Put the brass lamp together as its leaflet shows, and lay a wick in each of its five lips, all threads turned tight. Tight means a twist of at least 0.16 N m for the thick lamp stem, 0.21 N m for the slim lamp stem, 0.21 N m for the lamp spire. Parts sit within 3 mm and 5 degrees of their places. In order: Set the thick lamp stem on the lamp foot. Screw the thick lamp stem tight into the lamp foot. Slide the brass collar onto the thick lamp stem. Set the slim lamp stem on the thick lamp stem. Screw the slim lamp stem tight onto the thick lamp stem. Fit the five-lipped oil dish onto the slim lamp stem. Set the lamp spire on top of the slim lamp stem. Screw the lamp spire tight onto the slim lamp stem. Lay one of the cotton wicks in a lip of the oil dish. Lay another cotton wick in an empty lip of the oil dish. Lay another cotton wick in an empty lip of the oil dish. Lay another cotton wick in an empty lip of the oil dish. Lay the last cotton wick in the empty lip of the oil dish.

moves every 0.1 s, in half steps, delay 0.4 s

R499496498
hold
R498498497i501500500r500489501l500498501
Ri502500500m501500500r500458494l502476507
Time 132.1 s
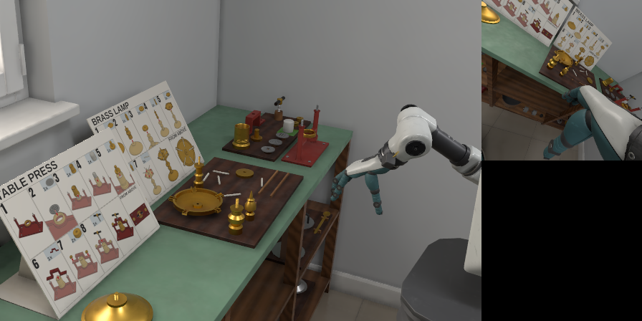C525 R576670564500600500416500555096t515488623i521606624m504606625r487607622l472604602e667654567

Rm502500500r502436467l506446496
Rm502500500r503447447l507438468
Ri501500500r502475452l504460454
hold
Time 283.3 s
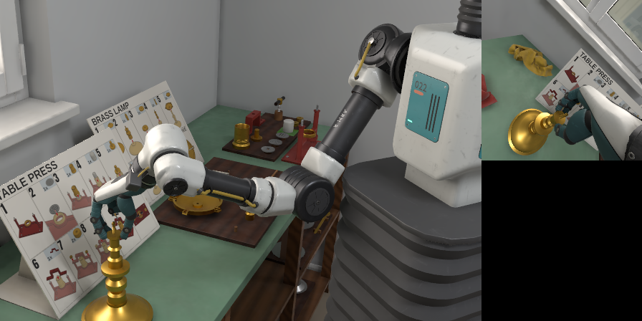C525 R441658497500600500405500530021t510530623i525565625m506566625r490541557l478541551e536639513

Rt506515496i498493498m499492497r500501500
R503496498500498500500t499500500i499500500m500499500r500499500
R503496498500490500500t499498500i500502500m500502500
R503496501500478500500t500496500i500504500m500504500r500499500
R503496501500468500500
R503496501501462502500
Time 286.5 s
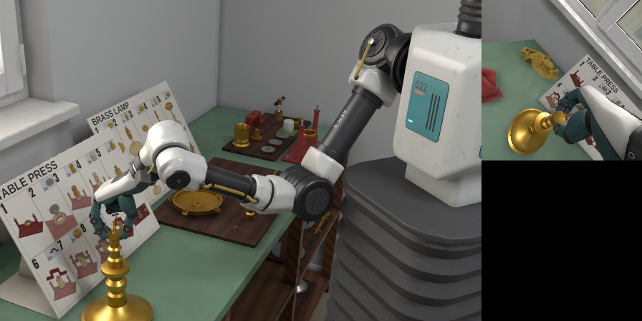C525 R441658498500600500401500517021t513530624i525566625m505565625r490541558l478541553e536640515

hold
R503496501502502499500t512530488
R503496501502512499500
R503496501500520500500t513531487i496486495
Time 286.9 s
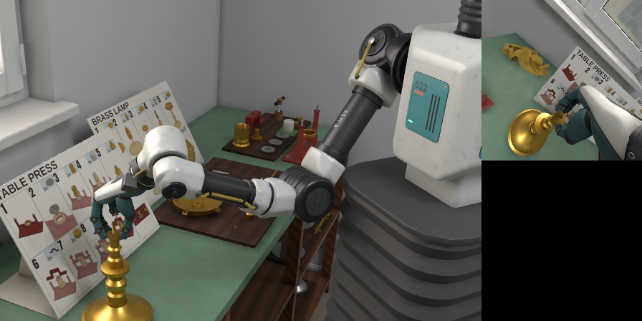C525 R441658497499600500406499534020t509530623i525565625m505565625r490541557l478542551e536638512

R503496501500516500500
R503496498500506500500
Ri497483494m501488495
hold
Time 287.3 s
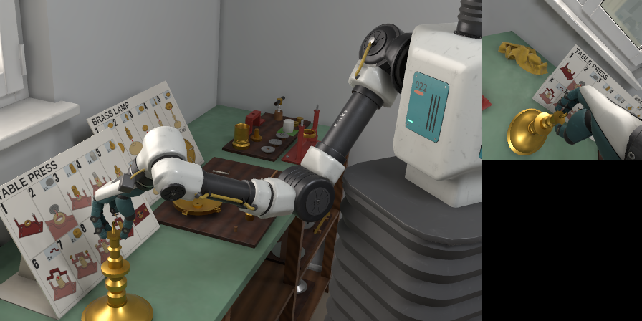C525 R441658498500600500408500539020t510530624i525565625m505564625r490543556l478542551e535638512

R501496497500502500500
R501496497500508500500t513530487i496483494
R503496496500514500500
R503496496500512500500
Rt514531487m499488495
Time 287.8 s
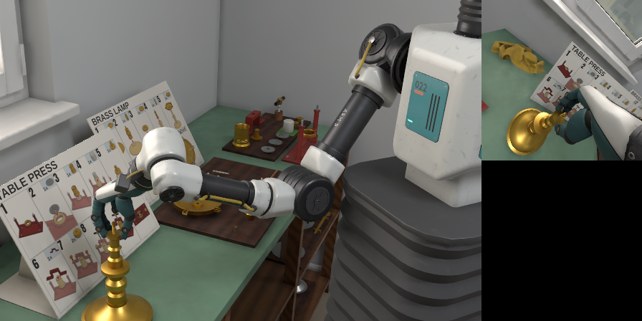C525 R441658498500600500410500543020t511530624i525566625m506564624r490543556l478542551e535637511

hold
hold
R502496499500500500500
hold
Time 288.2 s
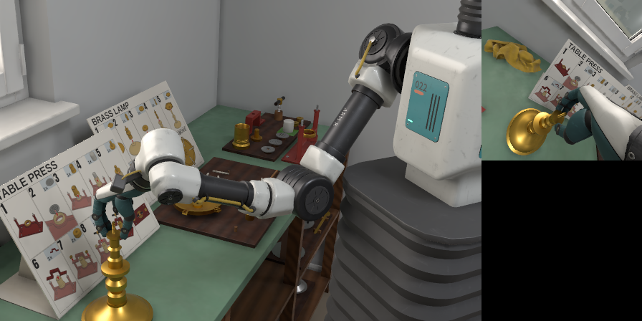C525 R441658498500600501413500549020t511530623i524566625m507564624r490543556l478542551e535637510

hold
Rt514531487i497481494m499491496
Rt513528490i497483495m499492497
R501496493t506513496i498492498m500497498
Rt499500500i499500500m501501500
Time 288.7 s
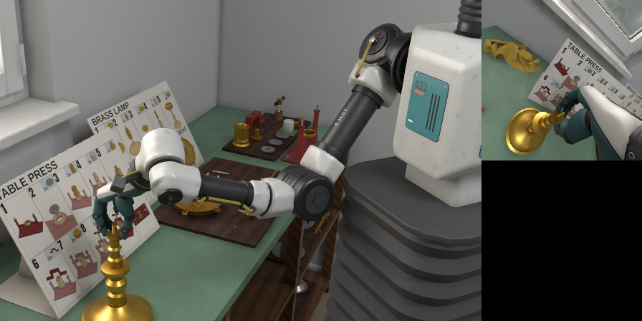C525 R442658499500600501413500549019t513530624i525567625m506561624r490543556l478542551e535637510

R498496492t499497500i500502500m501503500
Rt500496500i500504500m501504500
R502498495498500501500t501497500i500504500m500504500
Ri500501500
Ri500498500
hold
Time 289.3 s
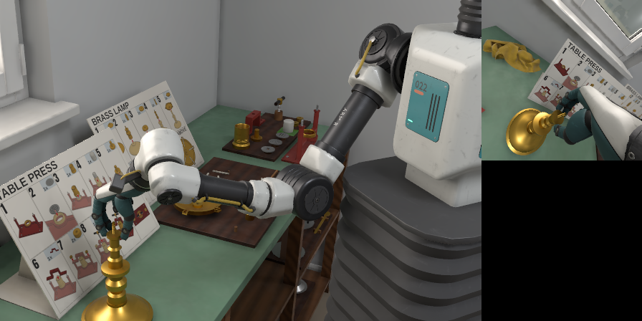C525 R441658498500600501413500549025t512527624i524569625m506565624r490543556l478542551e534637510

hold
R502496499
R502482499
R503464498
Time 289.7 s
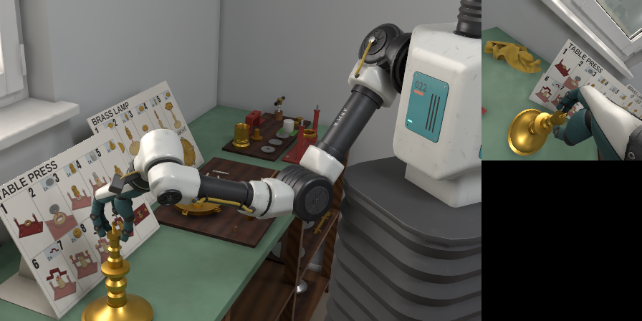C525 R441658497500600500413500549029t512525624i524570625m506568624r490543556l478542551e535637510

R504444500t500498500r500500501l500500501
R504432503501498502500t501498500m500501501r500498504l500499504
R506460510503488505500t502499500i500501500m500502501r500499503l501497504
R510510522505478509500r500498506l500499504
R513550532507472512500r500499505
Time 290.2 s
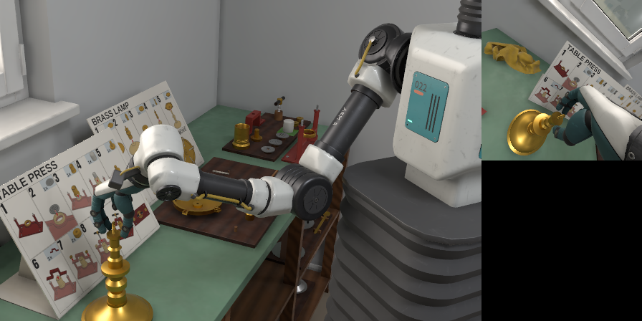C525 R441655497500600500413500549029t512525624i524569625m506568624r490543556l478542551e534636509

R512564534505470513500t501500500m500501500r500500504l500500502
R513566532503470514500r500500502
R513566532503470514500r500500502l500500502
R513568532503470514500l500500502
